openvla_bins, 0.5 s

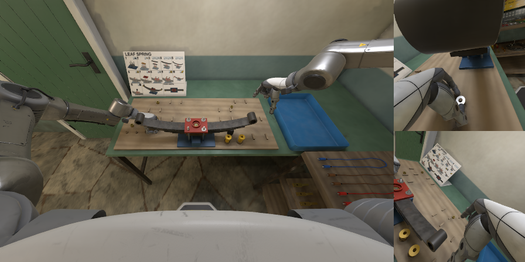R 295 -127 591, 0 57 82, -34 -77 53, 69, tips 9 -7 133, 16 109 135, 7 47 81, -11 43 71. L -255 2 807, 19 78 59, -88 40 -26, 11, tips 17 -32 122, 18 -71 123, 7 -47 80, -11 -43 71. Base. Head 0 55. Camera 690, 0 -57 -82

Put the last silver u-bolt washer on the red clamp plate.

128 128 128 128 128 128 170 128 128 128 128 128 128 128 128 128 128 128 128 128 128 128 128 128 128 7 128 125 127 128 131 127 128 128 127 128 128 126 128 128 128 128 128
